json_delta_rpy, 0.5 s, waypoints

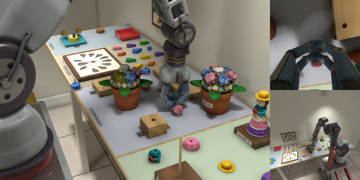R 764 234 29, 2 14 -99, 99 -17 0, 0, tips 18 -5 146, 18 8 147, -18 7 145, -18 -6 145. Base. Camera 304 -577 585, 33 81 -48, 92 -39 -4

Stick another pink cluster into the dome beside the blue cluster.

{"arm": {"position": {"x": -8.9, "y": -53.5, "z": 34.8}, "thumb": {"thumb_x": 0.0, "thumb_y": 3.0, "thumb_z": -2.0}, "index": {"index_x": 0.0, "index_y": -5.3, "index_z": -2.5}, "middle": {"middle_x": 0.0, "middle_y": 0.3, "middle_z": -0.7}, "ring": {"ring_x": 0.0, "ring_y": -0.1, "ring_z": -0.7}}, "base": {"forward": -0.1, "left": 0.0, "turn_left": 0.0}}
